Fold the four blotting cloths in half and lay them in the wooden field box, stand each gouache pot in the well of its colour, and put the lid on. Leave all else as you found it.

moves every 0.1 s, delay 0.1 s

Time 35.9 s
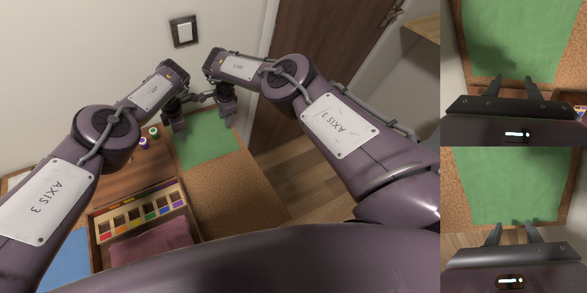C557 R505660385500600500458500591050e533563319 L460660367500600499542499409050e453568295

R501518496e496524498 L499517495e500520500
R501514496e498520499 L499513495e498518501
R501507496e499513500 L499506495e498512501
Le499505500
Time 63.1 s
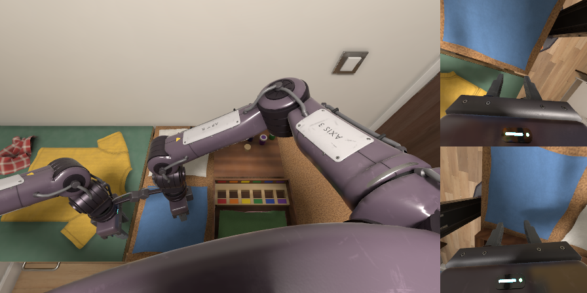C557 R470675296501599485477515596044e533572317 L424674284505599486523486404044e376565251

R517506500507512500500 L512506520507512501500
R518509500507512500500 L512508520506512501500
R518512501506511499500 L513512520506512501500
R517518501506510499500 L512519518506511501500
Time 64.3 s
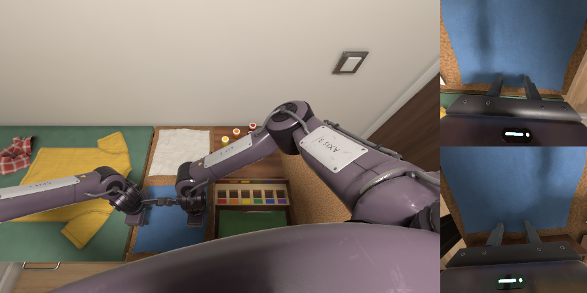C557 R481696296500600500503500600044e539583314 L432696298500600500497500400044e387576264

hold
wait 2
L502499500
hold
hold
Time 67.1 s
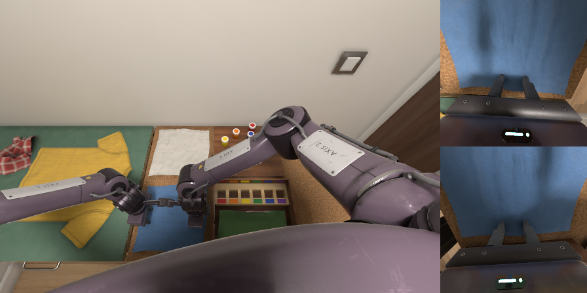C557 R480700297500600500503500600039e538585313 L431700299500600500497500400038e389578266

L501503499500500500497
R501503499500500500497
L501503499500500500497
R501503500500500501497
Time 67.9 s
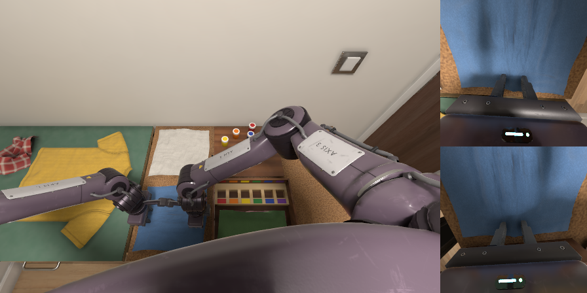C557 R480700297500600500503500600032e538586313 L431700299500600500497500400033e389578266

L500503498500500500497
R502503499500500500497
L500503498500500500497
R502503500500500500497
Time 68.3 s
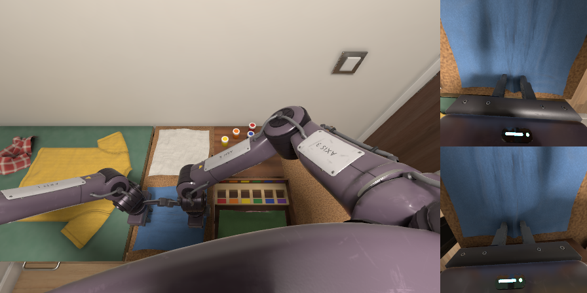C557 R480700297500600500503500600028e538586313 L431700299500600500497500400028e388578265

L500503499500500500497
R502503500500501500497
L501503499500500500497
R502503500500500500497
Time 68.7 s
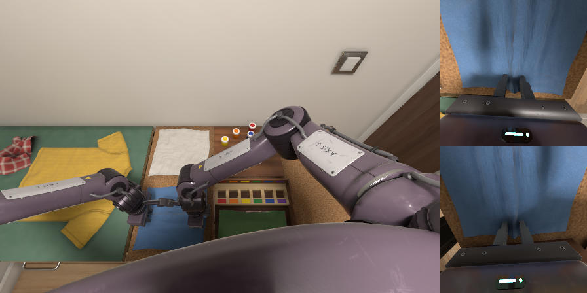C557 R480700297500600500503500600024e538586313 L431700299500600500497500400024e388578266

L500503499500500500497
R502503499500500500497
L500503499500500500497
R502503499500500500497
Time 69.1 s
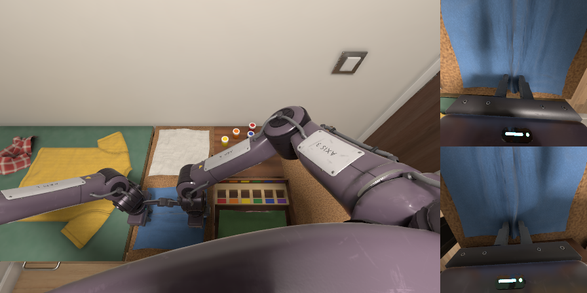C557 R480700297500600500503500600020e538586313 L431700299500600500497500400021e388578265

L500503499500500500497
R502503500500500500497
L500503498500500500497
R502503500500500500497
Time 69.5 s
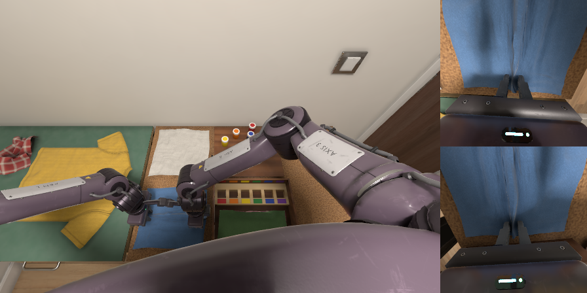C557 R480700297500600500503500600017e538586313 L431700299500600500497500400019e388578265

L501503499500500500497
R502503499500500500497
L501503499500500500497
R502503500500501500497
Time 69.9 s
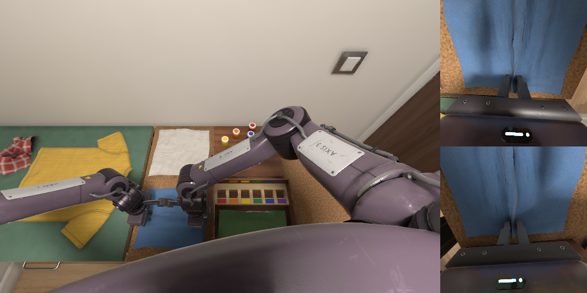C557 R480700297500600500503500600013e538586313 L432700299500600500497500400014e389578265

L500503499500500500497
R502503500500500500497
L500503498500500500497
R502503499500500500497
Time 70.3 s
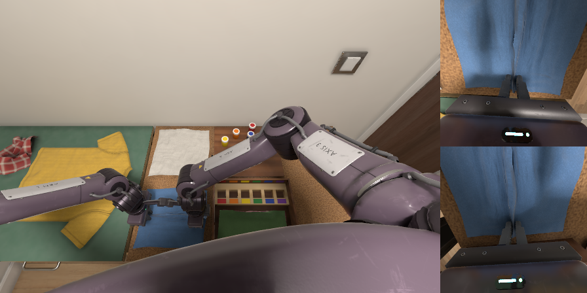C557 R480700297500600500503500600008e538586313 L431700299500600500497500400013e388578265

L500503498499500500497
hold
L501503499500500500497
hold
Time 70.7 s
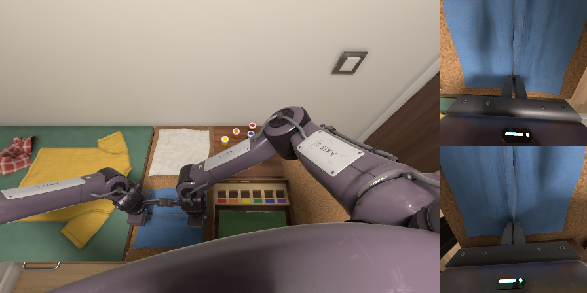C557 R480700297500600500503500600003e538586313 L431700299500600500497500400003e389578265

hold
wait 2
R502500500 L500500498
R502495500 L500495498
R501486500 L501485499
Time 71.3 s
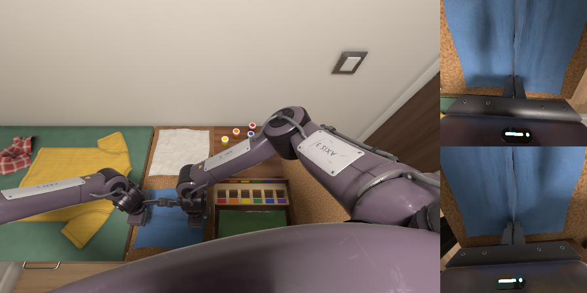C557 R481699297500600500503500600002e539585313 L432699298500600500497500400002e388578265

R501477499e504486508 L501477499
R502473499e504483509 L501473498500499501500
R502473499 L501473498
R501473500 L501473500e494485500
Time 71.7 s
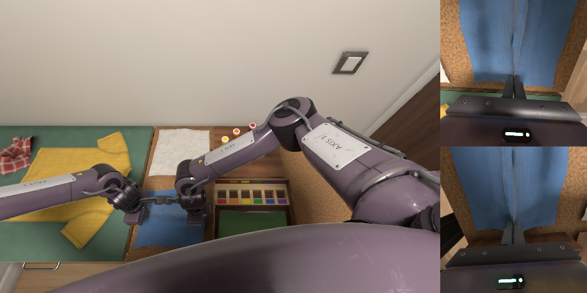C557 R481690297500600500503500600002e541579316 L432690298500600500498500400002e385573263

R501473500 L500473500
R501473499 L501473498
R501473499 L501473498
R502473499 L502473497
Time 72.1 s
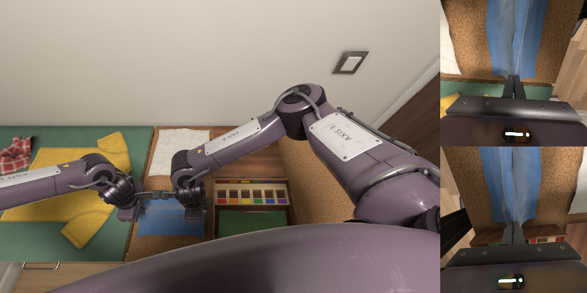C557 R481677297500600500503500600002e543573318 L432678298500600500498500400002e381566261

R502474498500499500500e503485505 L502473497
R502474498e503484505 L502473497500499500500
R503474498500499500500e503486504 L502474496
R503474498500499500500e503485504 L503474496500499500500
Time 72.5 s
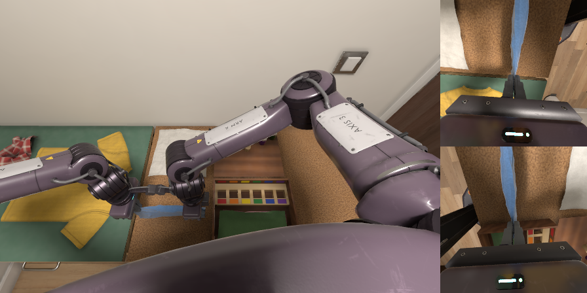C557 R481666296500600500502500600002e545567320 L432666297500600500498500400002e379561258

R503476498500499500500e501482504 L503476496500498500500
R503482498500499500500e498481503 L503482497
R502489498e498486502 L502489498
Re498492501 L501495498
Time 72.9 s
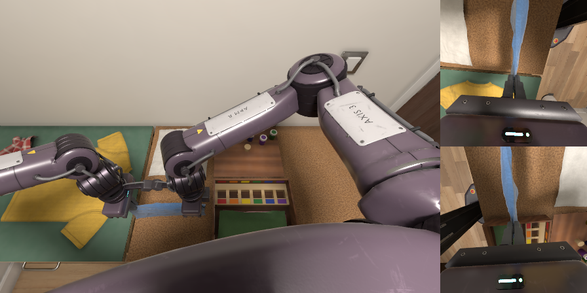C557 R482657296500600500501500600002e544560322 L433657296500600500500500400002e377558257

R501499499
hold
hold
hold
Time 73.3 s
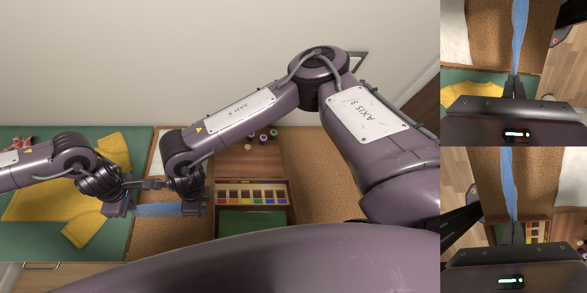C557 R482656296500600500500500600002e544559322 L433656295500600500500500400002e377558257

hold
hold
L502500499
hold
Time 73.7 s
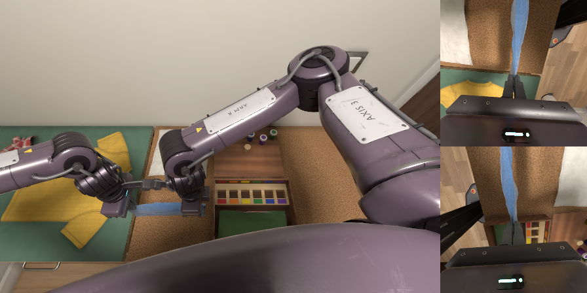C557 R482656296500600500500500600002e544559322 L433656295500600500500500400002e377558257

hold
hold
hold
hold
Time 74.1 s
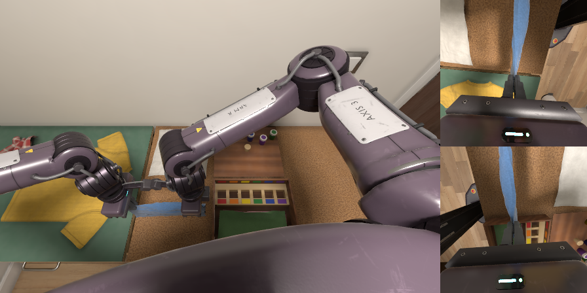C557 R482656296500600500500500600002e544559322 L433657295500600500500500400002e378558257

hold
hold
R502499499 L502499499
R505497498 L505497499
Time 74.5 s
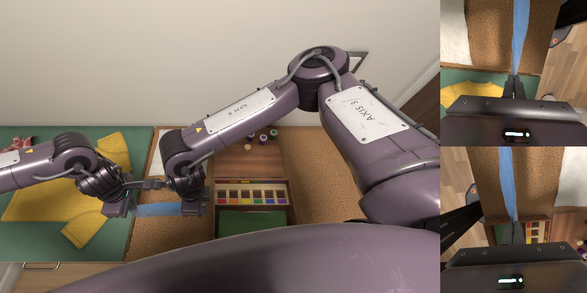C557 R482656296500600500500500600002e544559322 L433657295500600500500500400002e378558257

R510494498 L510493498
R519489497e515488503 L519488497500500501500
R528486496e519479503 L528485496e512495522
R533488495e524481502 L534486496e516490528
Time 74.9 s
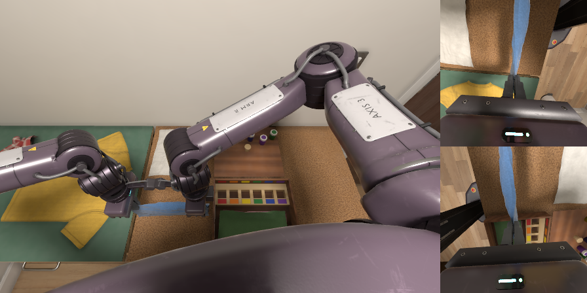C557 R488653295500600500500500600002e551554323 L439653295500600500500500400002e381557262

R535491495e529488501 L536490496e521486532
R536495496 L536496497499500500500e524487533
R536499497 L536498497e526496530
R536500498 L537499498e527504527
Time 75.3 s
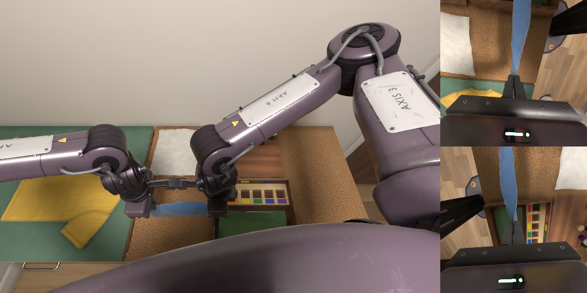C557 R502650293500600500500500600002e564550322 L453650293499600499500499400002e391553276

R536500498 L537500498e530500527
R536499498e542503489 L536500498e534493526
R537500498 L536499498e533497523
R537500498 L536499499e533503519
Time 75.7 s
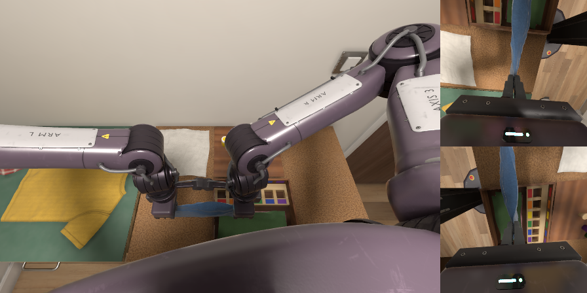C557 R518650292500600500501500600002e582550317 L469650292499600499500499400002e405552287

R536499498 L536499498e532504517
R536499498 L536500497e536495517
R535500496 L535500496e538492515
R535500495e544504463 L535499495
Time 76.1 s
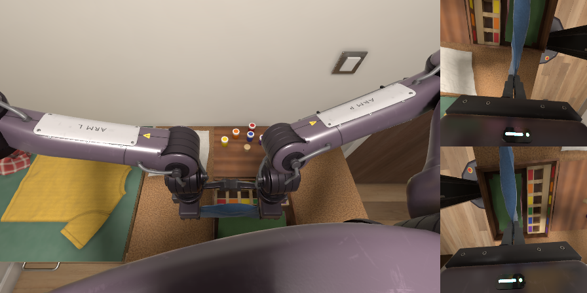C557 R534650292499600500500500600002e601549306 L485650292499600499500499400002e421551294

R535501494e543508456 L535500493
R534502493e539509451 L534503492
R532505491e535507450 L532505491
R526510484e525506456 L525509485
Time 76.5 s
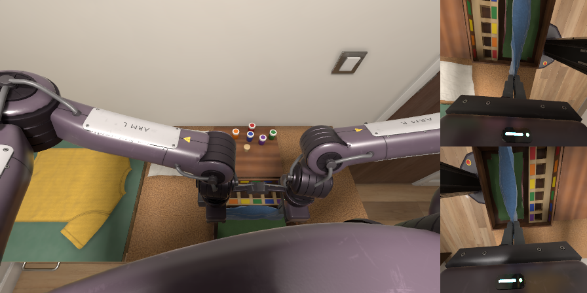C557 R547651290499600500500500600002e615552290 L499651290499600499500499400002e432553297

R518513478e516504466 L517513478
R508516474e508505480 L508517474
R501518474 L501518474
R498514480 L497514480
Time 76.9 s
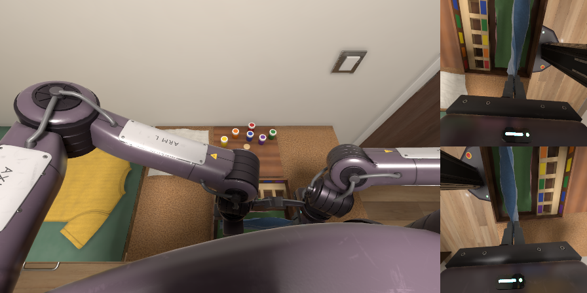C557 R555658280500600500500500600002e622555275 L507657280499600499500499400002e442560298

R497508488 L497509487
R497503494 L498504494
R499500497
hold
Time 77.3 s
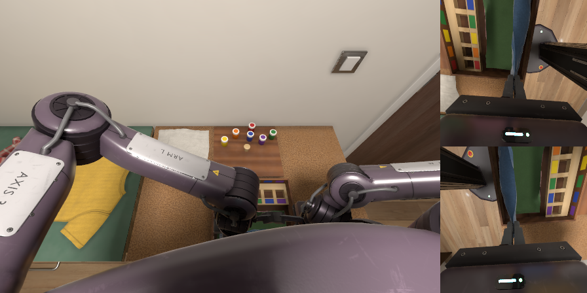C557 R555661276500600500500500600002e622556276 L506661276500600499500499400002e443562297

hold
hold
hold
R498500499 L498499498
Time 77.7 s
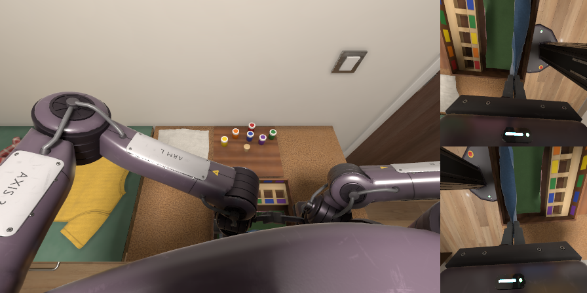C557 R555661276500600500500500600002e622556275 L506661276499600499500499400002e443562297

R497500499 L497499498
hold
L498500499
hold
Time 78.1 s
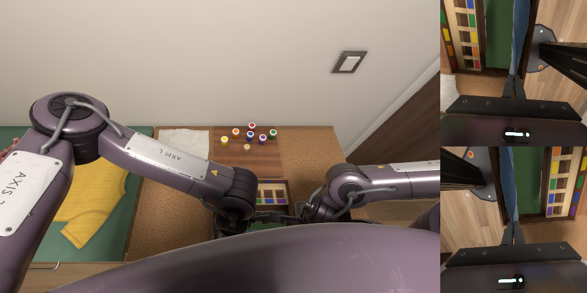C557 R554661276500600500501500600002e622556276 L506661276500600499500499400002e442562297

hold
hold
hold
hold
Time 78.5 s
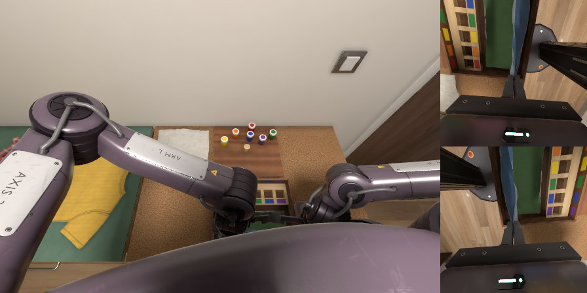C557 R554661276500600500500500600002e622556276 L506661276500600499500499400002e442562297

hold
hold
hold
hold
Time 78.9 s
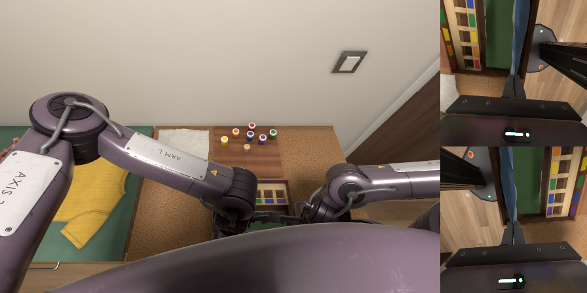C557 R554661276500600500500500600002e622556276 L506661276500600499500499400002e442562297

hold
hold
hold
hold
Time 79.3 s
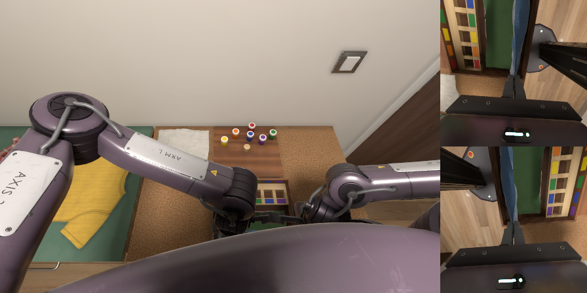C557 R554661276500600500500500600002e622556276 L506661276500600499500499400002e442562297

hold
hold
R499500496 L500500496
R499502492 L499502492501500500500
R498505487 L499505486
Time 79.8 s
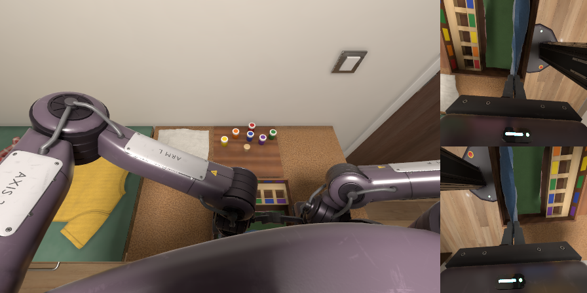C557 R554661275500600500500500600002e622556276 L506661275500600499500499400002e442562297

R498508484e500506498 L499509483
R499513488500499499500e498509502 L499514488500500499500
R499517496499499500500 L499517496498501498500
R498517505496500500500 L499516506496500498500
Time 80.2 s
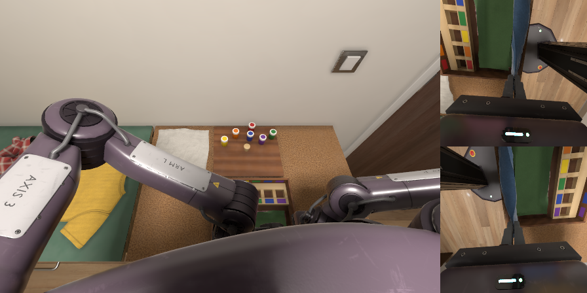C557 R554666270500600499499501600002e621560278 L505666270500600500500500400002e443567297

R498515512493500500500 L499515513494500497500
R499511516492500500500 L499512516492500496500
R499509517492500500500 L499510516492500496500
R499510516493500500500 L500510515493499497500
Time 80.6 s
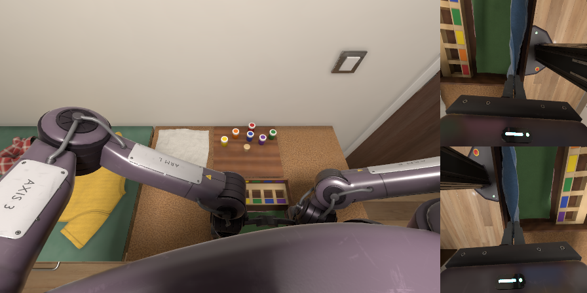C557 R554673275500599489500511599002e617563285 L505673276505599489499489401002e438569295

R500511515493500500500 L500511515493499497500
R500512515493500500500 L499513515494499497500
R499513515494500499500 L499513515494499497500
R499514515494500499500 L499513515494500497500
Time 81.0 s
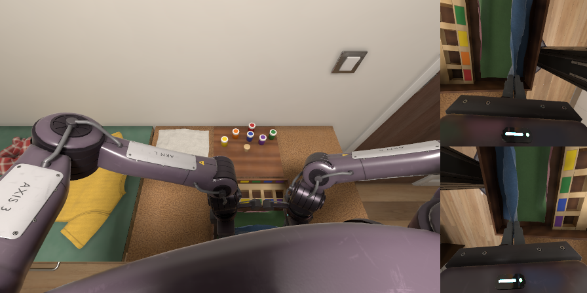C557 R554677282500598480500520598002e613565289 L506677282508598480500480402002e436571295

R499514514494500500500 L499514514494500497500e507505499
R499513514494500500500 L499514514494499497500
R500513514494500500500 L500513515494499497500
R499513514494500500500 L499513514493499497500
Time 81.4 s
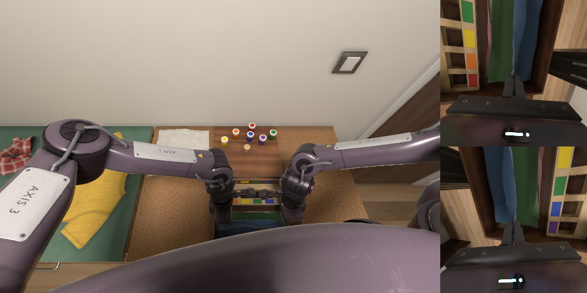C557 R554684290500595469500531595002e606569297 L506684290513594470500470405002e439575293

R499513515494500500500 L499513514493499498500
R499512514493500500500 L499513514494499498500
R499512513494500500500e479509515 L500512513495499498500
R499509509496500500500 L499508509496499498500e515513494
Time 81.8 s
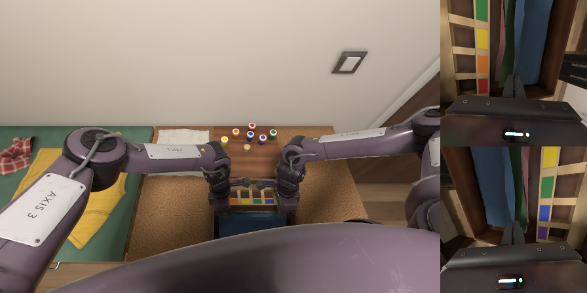C557 R554690296500591460500540591002e598573302 L506691296517590460500460408002e446580291

R500504505498500500500 L499504504497499498500
R500501501 L499502500
hold
hold
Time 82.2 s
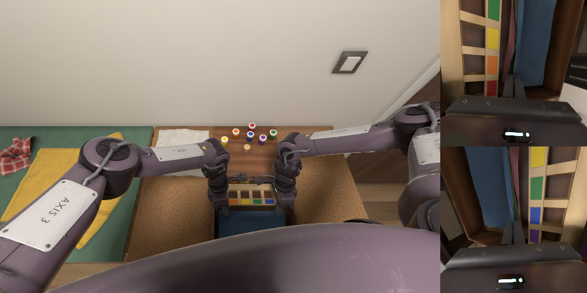C557 R554692298500590457500543590002e596574303 L506693299519588457500456410002e448582290

hold
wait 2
R500499499
R500499499499500500500
hold
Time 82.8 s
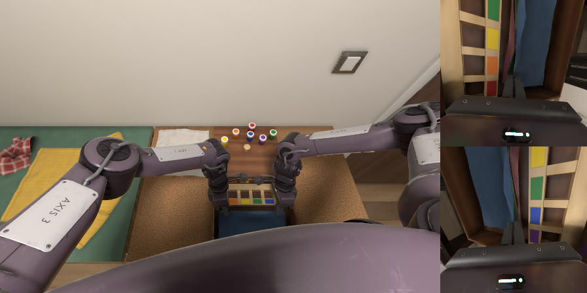C557 R554692299500590457500543590002e596574304 L506693299519588457500457410002e448582290

R500500499
hold
hold
hold
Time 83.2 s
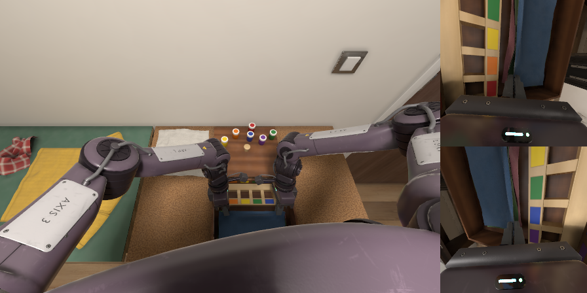C557 R554693299500590456500544590002e596574304 L506693299519588457500457410002e448582290

R499499499501500499518 L499499499500500500518
hold
R499499499500500500500
hold
hold
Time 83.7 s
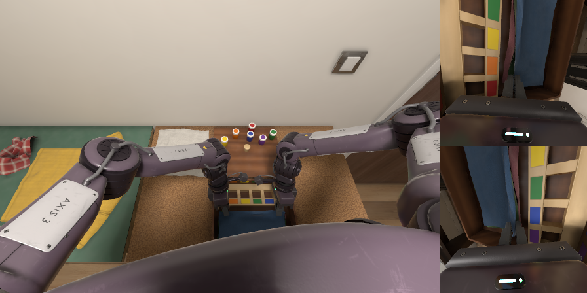C557 R554693299500590456500544590020e596574304 L506693299519588457500456410016e448582290

hold
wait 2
R500497500 L499497500
R500494502 L499494502
R500489506 L499490505
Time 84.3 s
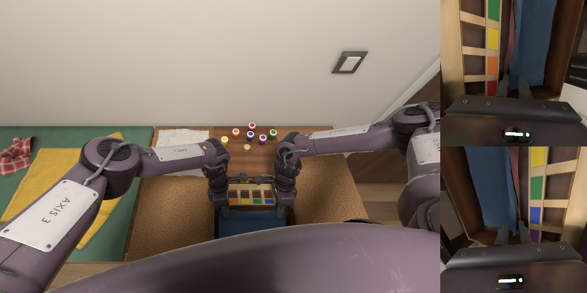C557 R554692299500590456500544590020e596574304 L506692299519588457500456410020e448582290

R500485508 L499485507
R499483507 L499482507
R498482506501500500500 L498481506501500501500
R497481505504500500500 L497481505504500502500
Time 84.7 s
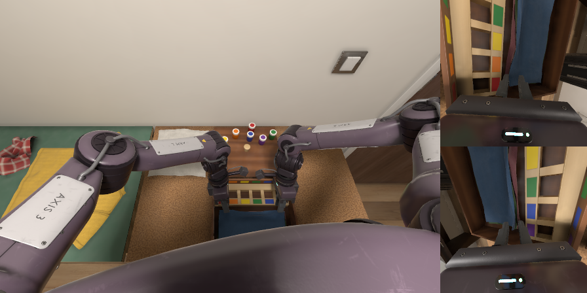C557 R554687302500590456500544590020e598571304 L506687302519588457500456410020e447579292

R498481504506500500500 L497481504506501503500
R497482504508500500500 L497482503508501503500
R497483503509500500500 L497483503509501503500
R497485502509500500500 L496486502509502504500
